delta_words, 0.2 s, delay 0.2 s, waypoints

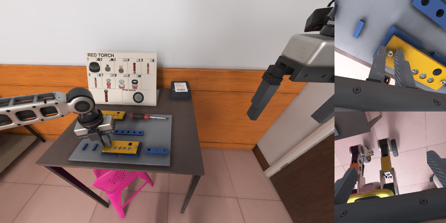R 221 147 163, 0 100 0, 100 0 -6, 110. L -245 408 277, 0 100 0, 96 0 27, 14. Base. Camera 460, 0 66 75, 100 0 0

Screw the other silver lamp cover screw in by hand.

R left 1 away 1 L right 0 ccw 55 B500500500
